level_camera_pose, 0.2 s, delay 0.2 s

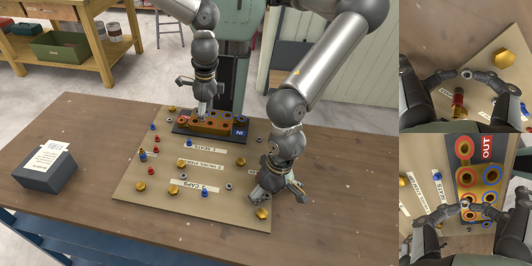R 9 520 601, 0 100 2, 25 -2 97, 13, tips 0 -18 129, 23 93 137, 0 13 131, -23 93 137. L 181 606 340, 1 100 1, -88 2 -48, 28, tips 0 23 129, 23 -102 129, 0 -22 130, -23 -102 129. Base. Camera 618, -1 71 70, 100 2 0
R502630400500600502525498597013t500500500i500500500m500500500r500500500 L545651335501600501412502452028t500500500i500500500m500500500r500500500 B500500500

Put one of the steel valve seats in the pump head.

R504635403500600503523497597000t500501499i500501500m500498499r500499500 L545652335501600501412502452029t500501501
